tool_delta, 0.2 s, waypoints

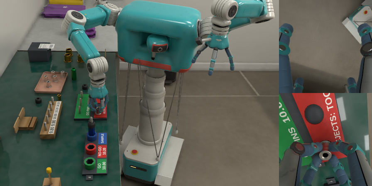R -143 781 1083, 0 100 0, 54 0 -84, 19, tips 0 -16 123, 16 0 123, 0 16 123, -16 0 123. L 307 499 1014, 0 100 0, -95 0 31, 126, tips 0 73 123, 73 0 123, 0 -73 123, -73 0 123. Base. Camera 820, 3 54 84, 100 -5 0

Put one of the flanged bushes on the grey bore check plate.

R500500488500500500509t500495500i505500500m500505500r495500500 L500500500500500500500 B500500500
